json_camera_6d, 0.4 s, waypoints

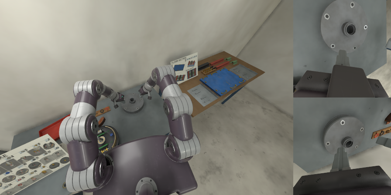R -54 -15 911, -42 45 79, -80 23 -55, 0. L -210 40 895, 31 36 88, 95 -16 -27, 0. Base. Camera 914, 0 -59 -81
{"right": {"position": [-0.054, -0.015, 0.911], "rotation": [0.434, 0.862, -0.263, -0.800, 0.234, -0.553], "gripper": 0.000}, "left": {"position": [-0.210, 0.040, 0.895], "rotation": [-0.047, -0.921, 0.388, 0.950, -0.161, -0.267], "gripper": 0.000}, "base": [0.000, 0.000, 0.000]}

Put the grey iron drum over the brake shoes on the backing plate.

{"right": {"position": [-0.104, -0.032, 0.953], "rotation": [0.239, 0.937, -0.257, -0.862, 0.082, -0.501], "gripper": 0.000}, "left": {"position": [-0.203, -0.014, 0.937], "rotation": [-0.236, -0.938, 0.253, 0.928, -0.295, -0.228], "gripper": 0.000}, "base": [0.000, 0.000, 0.000]}
